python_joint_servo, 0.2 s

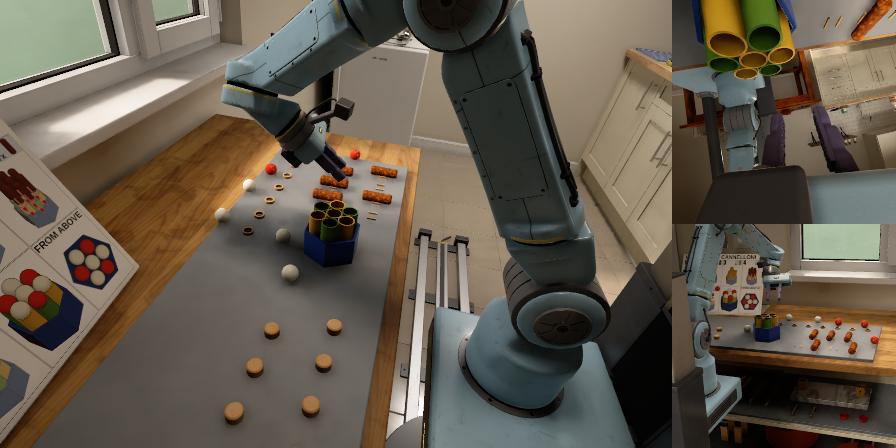R joints -1 27 -18 102 -53 115 -62, 406 -138 172, -70 -19 -69, 21 -98 4, 30. Torso joints 429. Base. Camera 291 450 495, 15 -80 -59, -97 -24 8
arm.servo_j([-0.018, 0.465, -0.309, 1.773, -0.930, 2.002, -1.087])
arm.gripper.move(0.030)
torso.move(0.429)
base.move(0.000, 0.000, 0.000)

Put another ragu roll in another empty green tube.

arm.servo_j([0.019, 0.372, -0.309, 1.800, -0.825, 1.867, -1.025])
